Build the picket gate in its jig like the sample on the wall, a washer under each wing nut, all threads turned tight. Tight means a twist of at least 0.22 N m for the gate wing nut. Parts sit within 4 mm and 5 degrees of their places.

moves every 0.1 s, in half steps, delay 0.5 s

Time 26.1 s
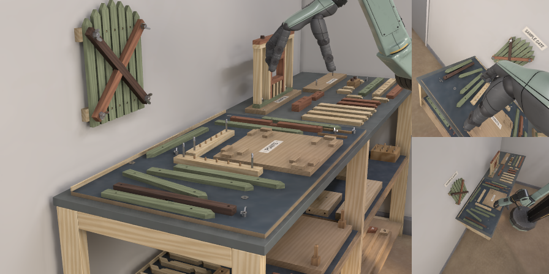C517 R555562587500600500401500517115t519487648i527625649m505626650r484626645e634572608

hold
B500500502
B500500506
B500500513
B500500520
R501500498 B500500527
B500500533
R501500498 B500500538
B500500543
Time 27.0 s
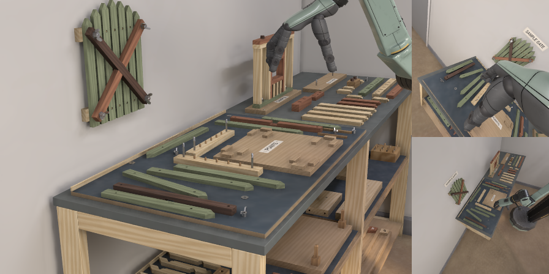C517 R555562585500600500401500515115t519487648i527625649m505626650r484626645e634572608

B500500548
B500500552
B500500556
B500500560
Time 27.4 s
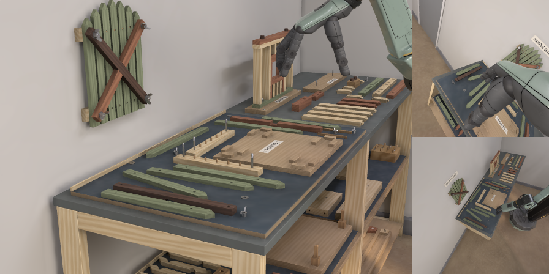C517 R561562570500600500400500507115t519487648i527625649m505626650r484626645e637572600

B500500563
R501498498 B500500565
B500500567
B500500568
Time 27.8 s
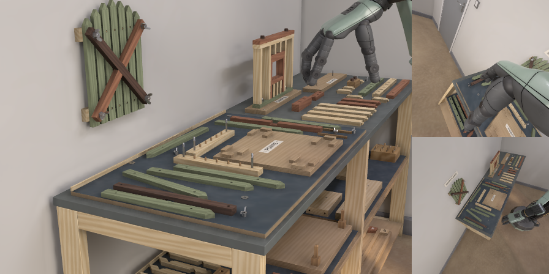C517 R573562546500600500400500492115t519487648i527625649m505626650r484626645e643572588

B500500568
R500500502 B500500568
B500500567
B500500566
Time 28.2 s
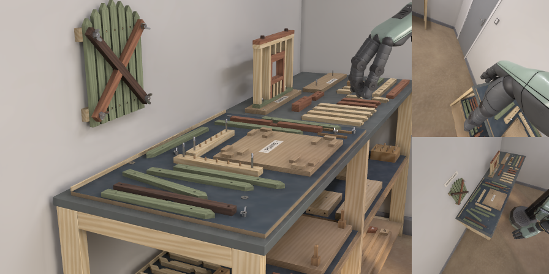C517 R594562517500600500404500472115t519487648i527625649m505626650r484626645e654572573

B500500564
B500500561
B500500557
B500500553
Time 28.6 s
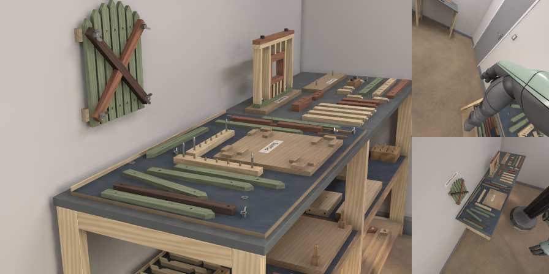C517 R622562492500600500412500453115t519487648i527625649m505626650r484626645e669572559

R498500500 B500500549
B500500545
B500500539
B500500533
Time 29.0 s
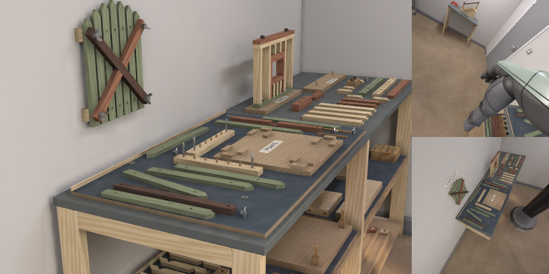C517 R652562475500600500422500437115t519487648i527625649m505626650r484626645e686572550

R499500502 B500500528
B500500522
R498500500 B500500515
R496500501 B500500508
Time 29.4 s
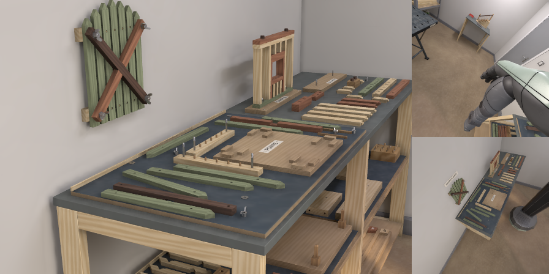C517 R676562466500600500433500426115t519487648i527625649m505626650r484626645e700572544

B501500503
B504500500
B510500499
B517500499
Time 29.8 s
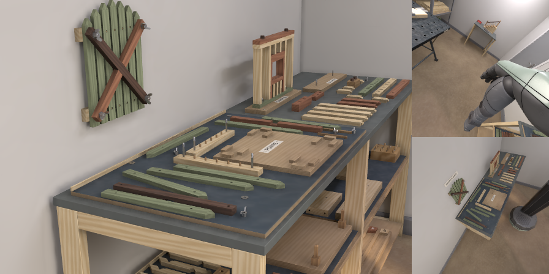C517 R690562462500600500439500421115t519487648i527625649m505626650r484626645e708572542

B523500500
R497502495 B529500500
B534500501
B539500501
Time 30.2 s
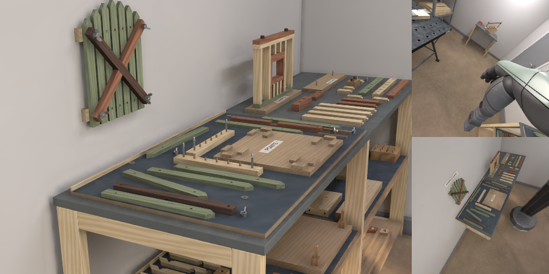C517 R690562462500600500439500421115t519487648i527625649m505626650r484626645e709572542

B544500501
B548500501
B552500501
B556500501
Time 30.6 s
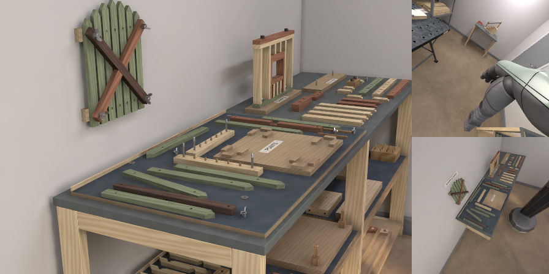C517 R683562452500600500439500421115t519487648i527625649m505626650r484626645e703572534

B559500501
B561500501
B563500501
B564500501
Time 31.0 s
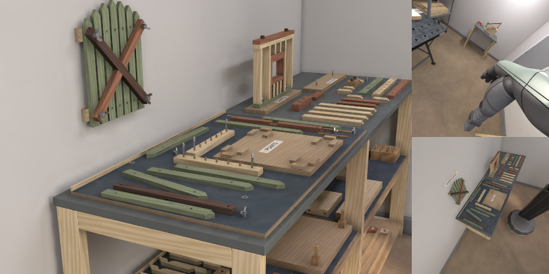C517 R672562437500600500440500420115t519487648i527625649m505626650r484626645e691572519

B564500501
B564500501
B564500501
B563500501
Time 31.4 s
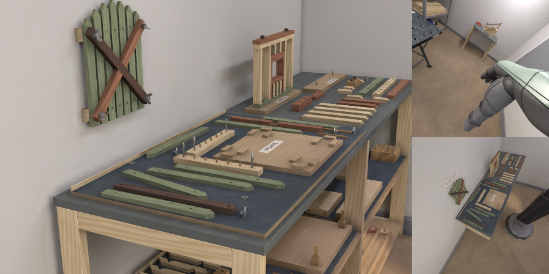C517 R656562415500600500440500420115t519487648i527625649m505626650r484626645e676572498

B561500501
B558500500
B555500500
B552500501
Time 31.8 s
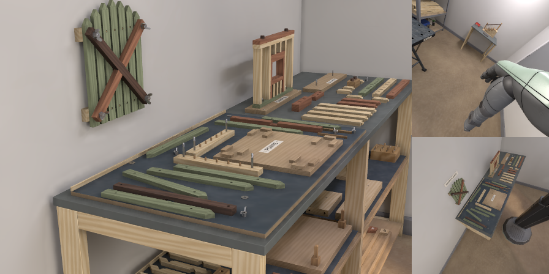C517 R640562393500600500440500420115t519487648i527625649m505626650r484626645e659572476

B548500501
B544500501
B539500501
B534500501
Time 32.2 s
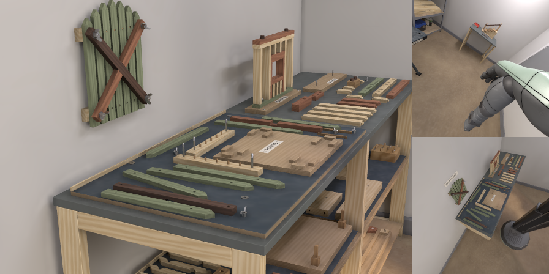C517 R624562371500600500440500420115t519487648i527625649m505626650r484626645e643572454

B528500500
B522500500
B516500500
B511500500
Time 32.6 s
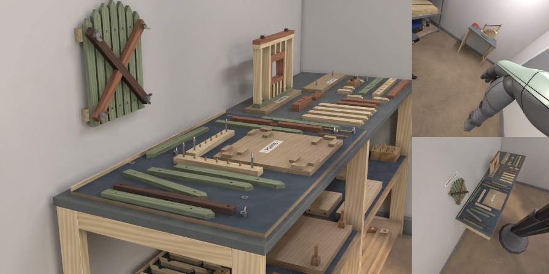C517 R612562354500600500440500420115t519487648i527625649m505626650r484626645e631572437

hold
B501500496
B501500490
B502500482
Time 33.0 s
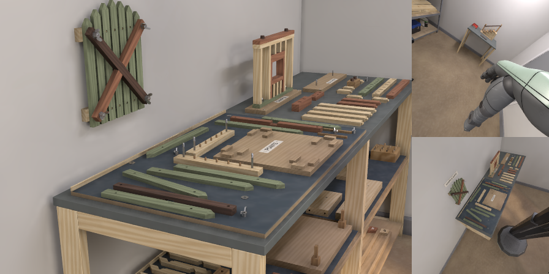C517 R605562345500600500440500420115t519487648i527625649m505626650r484626645e623572426

B503500475
R496502499 B504500467
R496500501 B506500461
B506500455
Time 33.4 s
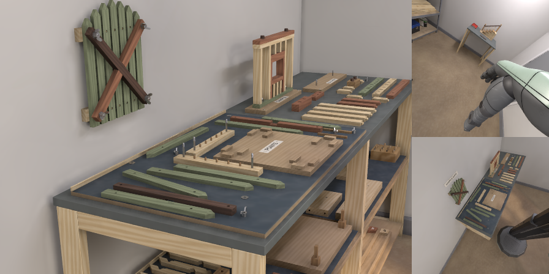C517 R603562344500600500440500420115t519487648i527625649m505626650r484626645e621572424

B507500450
R498500500 B507499445
B508499441
B509499438
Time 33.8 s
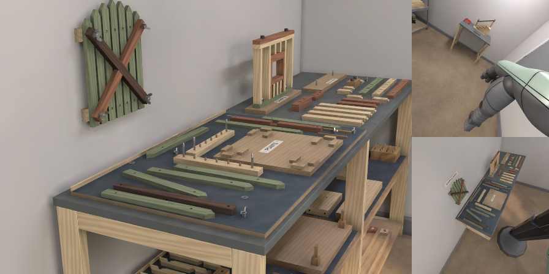C517 R587562346500600500433500425115t519487648i527625649m505626650r484626645e614572425

B509499436
R499500502 B509499434
B509499433
B509499434
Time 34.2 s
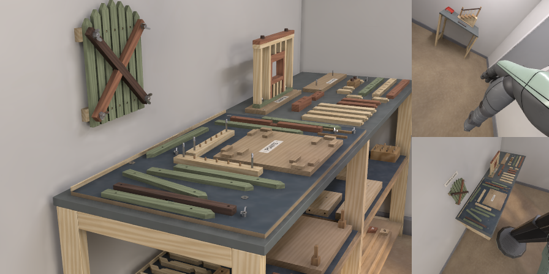C517 R558562354500600500422500437115t519487648i527625649m505626650r484626645e597572427

B509499435
B509499436
B508499439
B507499443
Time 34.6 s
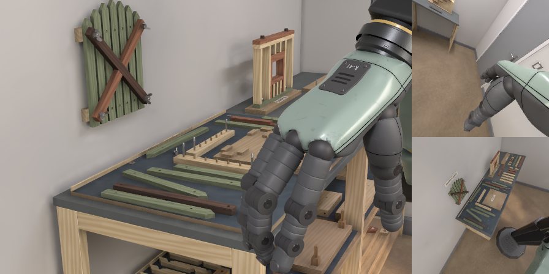C517 R524562371500600500411500454115t519487648i527625649m505626650r484626645e577572434

R502498500 B507499447
B507499451
B506499457
B505499463
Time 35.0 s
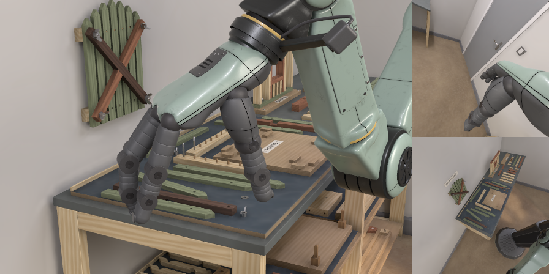C517 R494562393500600500404500472115t519487648i527625649m505626650r484626645e558572445

B504499470
B503499477
R503500497 B502500484
R503500495 B501500491
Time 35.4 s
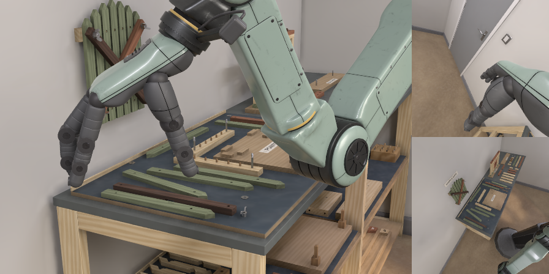C517 R474562415500600500401500488115t519487648i527625649m505626650r484626645e545572457

hold
hold
hold
hold
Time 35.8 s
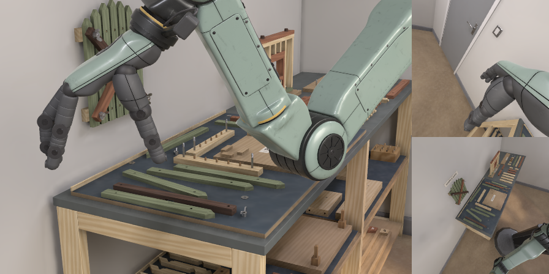C517 R464562428500600500400500496115t519487648i527625649m505626650r484626645e538572464

hold
R500506518
R501512539
R501518562
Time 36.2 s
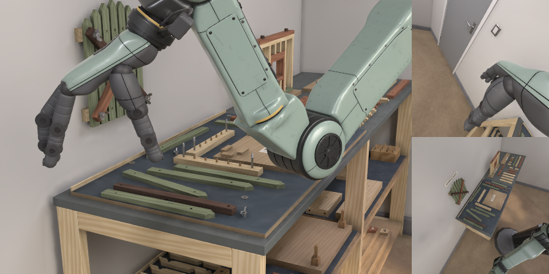C517 R464562429500600500400500497115t519487648i527625649m505626650r484626645e537572465

R500516558
R500510531
R499502504500500502500
hold
hold
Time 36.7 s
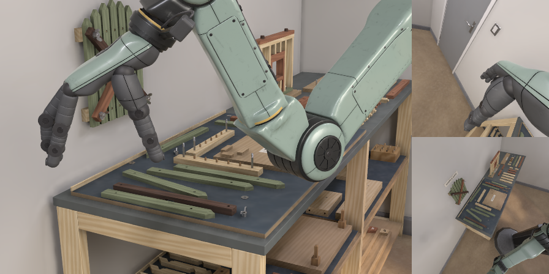C517 R464563433500600500400500497115t519487648i527625649m505626650r484626645e538574468

R500500502
Rr500498500
Ri502500500m501500500r500477500
Ri503500500m502500500r501439484
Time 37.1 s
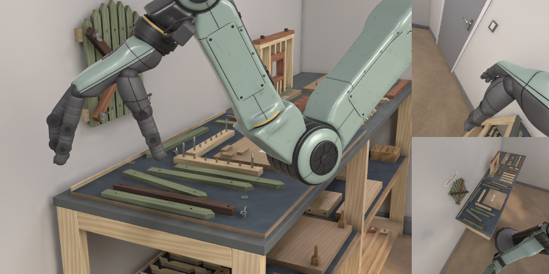C517 R464566441500600500400500497115t519487648i527625649m505626650r484626645e538577473

Rm503500500r502426449
Rr502449438
Rr502482451
Rr501498483
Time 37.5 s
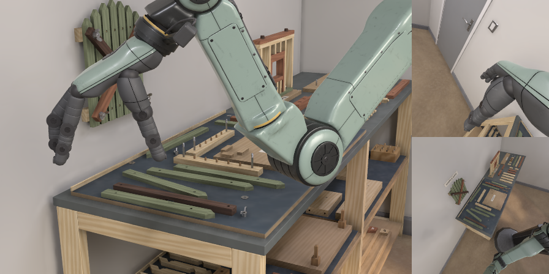C517 R464566441499600500400499497115t519487648i527625649m505626650r484626645e538577472

Rr501500494
R499500502t500502501i500496501m500498500
R496498516t500505501i500492501m500495500
R492498535t500508501i501490501m500492500
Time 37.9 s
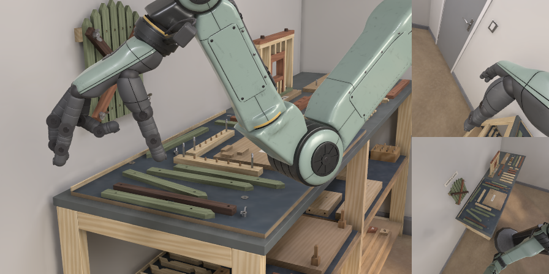C517 R464566440499600500400499497115t519487647i530625649m508626650r486549601e538577472

R488506559t500510501i501489500m500490500
R484514578t500510501i500490500m500489500
R483520597500508500500t500507500i500490499m500489500
R484526609500518500500t500505499i500490500m500489500
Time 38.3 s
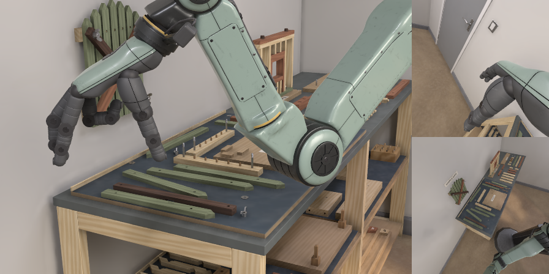C517 R464566441499600500400499497115t519487648i530624649m508625650r487548581e538577473

R490530616500528498500t500503498i500489500m500489500
R495532619500534498500t500506499i500489500m500489500
R503534619502538500500t500508500i500489500m500488500
R511536617502540500500t500510500i500495500m500488500
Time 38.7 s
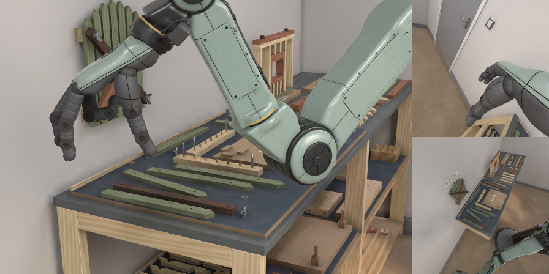C517 R461567452499600500400499497096t520497650i531610650m508614650r487548580e537580480

R517538617502542500500t500511500i500495500m500495500
R521538616502542500500t500511500i500496500m500495500
R523538616502544500500t500511500
R523540616502546500500t500505499i500496499m500495499r500500499
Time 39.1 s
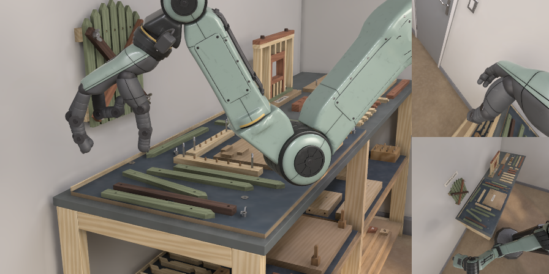C517 R459573478500600499401500516075t520504649i531597650m508601650r487548580e538585492

R523540616502546500500t500499500i500499500m500499500
R525538615502546500500t499500500
R523538616502546500500t500503500i500499500m500499500
R523538616502548500500t501515498i499493499m500493498r500500498
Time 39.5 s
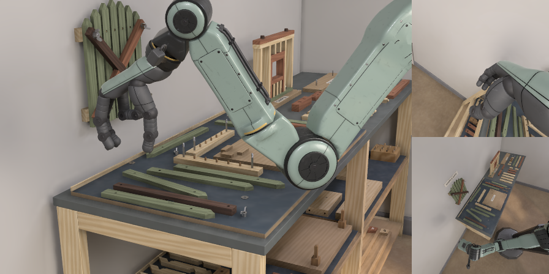C517 R462580500500600499409500542056t520515649i531590650m508591650r487548580e544591502

R523538616502548500500t500502500i500501500m500501500r500500501
R523540616502548500500t500499501m500502501r500500501
R527540615502546500500
R531540614502546500500
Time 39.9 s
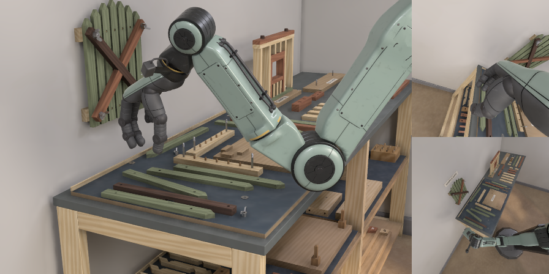C517 R468590529500600499432500573047t520521648i531587650m508587650r487548579e550596511

R534540611502546500500
R536540611502546500500
R540538610502544500500
R542538611502542500500
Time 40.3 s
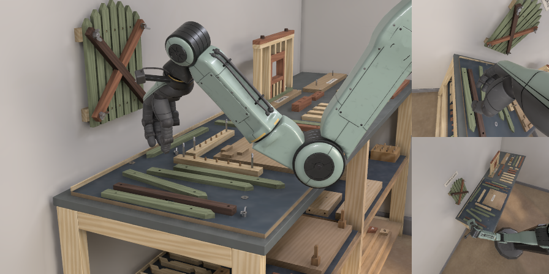C517 R473599555500600499462501593040t520527648i531586650m508587649r487548579e553597519

R542540611502542500500
R542540609502540500500
R544540609502538500500
R542538609502536500500
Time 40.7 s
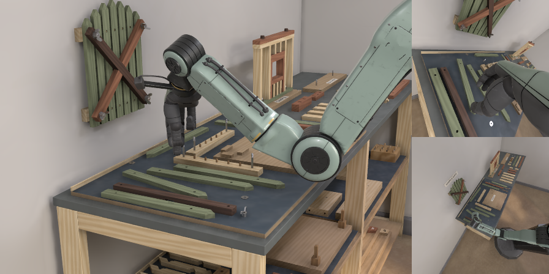C517 R480608579500600499496501600044t520524649i531588650m508588650r487548580e555597527

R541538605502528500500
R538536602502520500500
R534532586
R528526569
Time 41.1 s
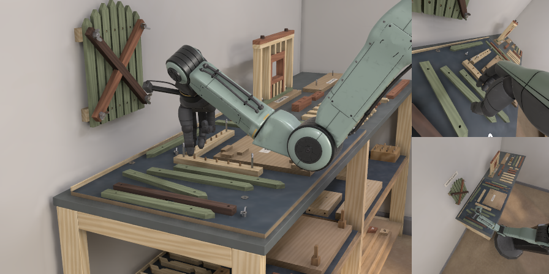C517 R490617604500600499527501596044t520524649i531588650m508588650r487548580e555594537

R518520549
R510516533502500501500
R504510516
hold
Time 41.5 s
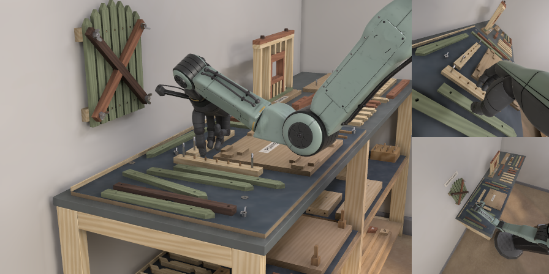C517 R499625627500600498548501588044t520524649i531588650m508588650r487548580e554590548

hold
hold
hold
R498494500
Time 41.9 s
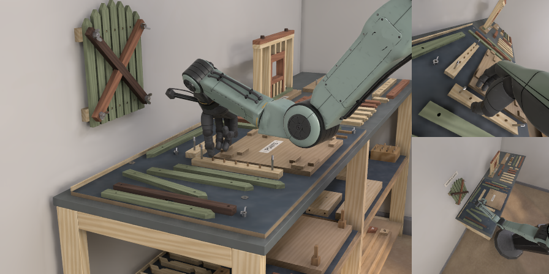C517 R504630639500600499549501587044t520524649i531588650m508588650r487548580e556588553

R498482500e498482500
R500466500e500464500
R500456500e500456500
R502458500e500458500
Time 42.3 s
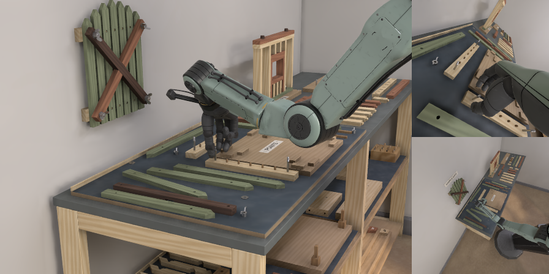C517 R504631639500600499549501587044t520524649i531588650m508588650r487548580e556588554

R500466500e500462500
R500482500e500478500
hold
hold
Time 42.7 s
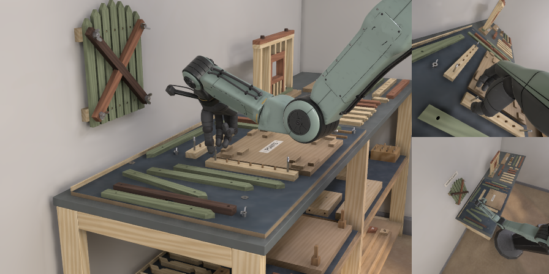C517 R504626639500600500549501587044t520524649i531588650m508588650r487548580e556584554

hold
hold
R514506488t500499500i500501500m500501500
R530516478
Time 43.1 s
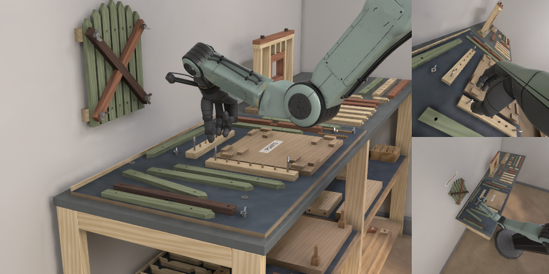C517 R504619639500600499549501587044t520524649i531588650m508588650r487548580e556577554

R545526466
R555528457
R559532454
R554532460
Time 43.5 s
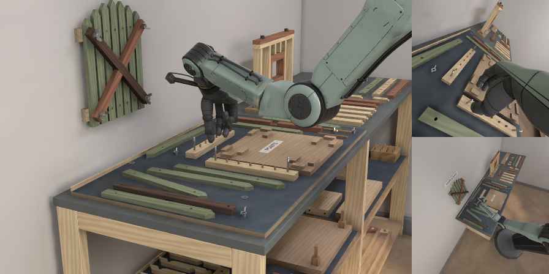C517 R505619639500600500549501587044t520524649i531588650m508588650r487548580e556577554

R536530472
R519528485
R507518494
R502506500
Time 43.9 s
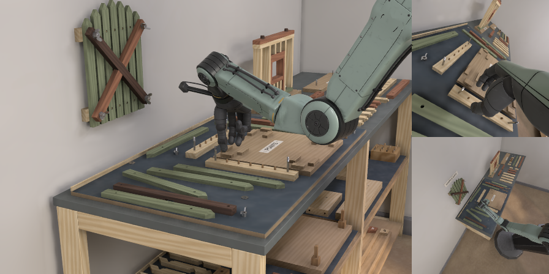C517 R515625631499600500549500587046t520524649i531589650m508589650r487548580e564584546

hold
hold
R506498492509500496500t500502500i500498500m500498500
R515498486516500490500
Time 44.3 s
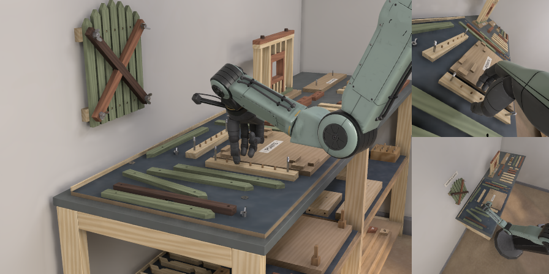C517 R522631626499600500549501587046t520524649i531589650m508589650r487548580e572590539

R516500484516500490500
R513500486515500492500
R508500492
R503500497
hold
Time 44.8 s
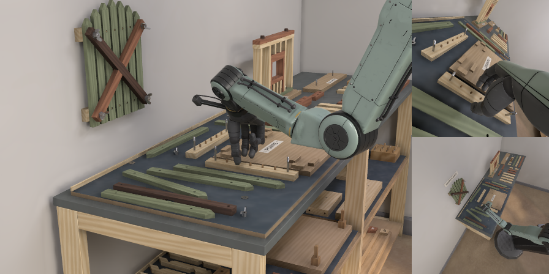C517 R523631626501600502549498587045t520524649i531588650m508588650r487548580e573591538

hold
R500508500502500500500
R500518500
R500524500
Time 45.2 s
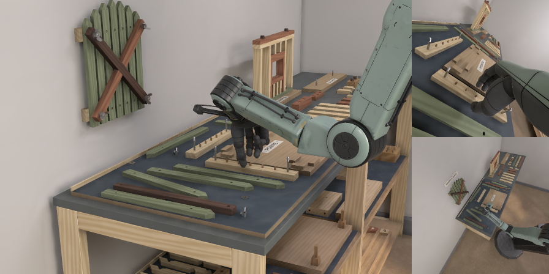C517 R526631623507599512548486587042t520525649i531587650m508587650r487548580e576593533

R500524500
R500520500
R500514498
R497508497496500501500
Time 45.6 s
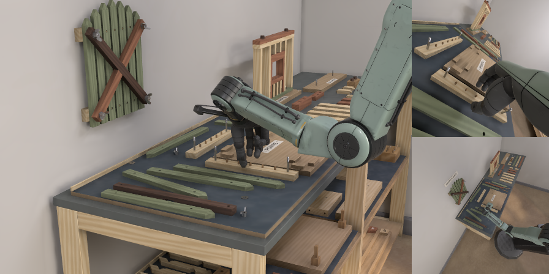C517 R526632623507599512548486586042t520526649i531587650m508587650r487548580e576593533

R497506495493500504500
R497504495493500504500m500499499
R497502495491500504500
R497502495491500506500t500498500
